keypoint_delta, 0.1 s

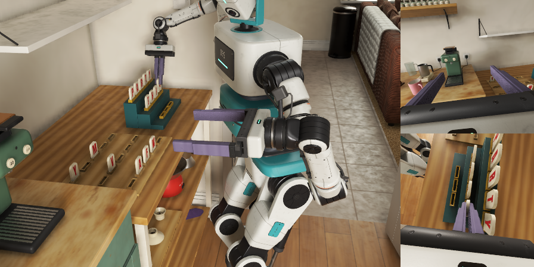R -210 635 1794, -8 92 -39, -98 0 20, 7. L -35 394 803, -95 7 29, 29 -5 96, 128. Base. Camera 760, -1 45 89, 100 3 0

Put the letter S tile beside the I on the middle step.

R499506501495499499509499497 L500500500 B500500500
